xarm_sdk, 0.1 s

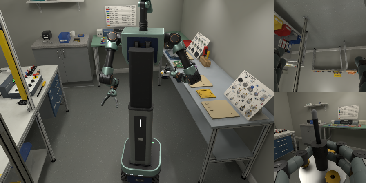R 370 -213 1074, 70 71 -1, 71 -70 1, 21, tips 0 -20 145, 12 18 146, -12 18 145. L -27 297 882, -76 11 -64, -14 -99 0, 126, tips 0 75 145, 12 -74 147, -12 -74 147. Base. Camera -1448 -126 1964, 84 10 -54, 11 -99 -1
right.set_servo_cartesian([369.7, -212.6, 1074.4, 155.9, -89.2, 69.3])
right.set_gripper_position(139)
right.move_thumb(0.0, -20.0, 145.3)
right.move_index(11.5, 17.8, 145.8)
right.move_middle(-11.5, 17.6, 145.4)
left.set_servo_cartesian([-26.5, 297.1, 882.0, 179.9, 49.9, -8.1])
left.set_gripper_position(850)
left.move_thumb(0.0, 75.1, 145.5)
left.move_index(11.5, -74.1, 146.5)
left.move_middle(-11.5, -74.1, 146.5)
base.move(0.0, 0.0, 0.0)

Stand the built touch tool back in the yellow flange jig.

right.set_servo_cartesian([368.7, -211.7, 1076.3, 138.0, -89.3, 87.2])
right.set_gripper_position(39)
right.move_thumb(0.0, 11.9, 128.9)
right.move_index(11.5, -9.3, 132.7)
right.move_middle(-11.5, -7.4, 134.4)
left.set_servo_cartesian([-27.5, 297.6, 881.8, 179.8, 49.8, -8.2])
base.move(1.5, -24.2, -4.3)
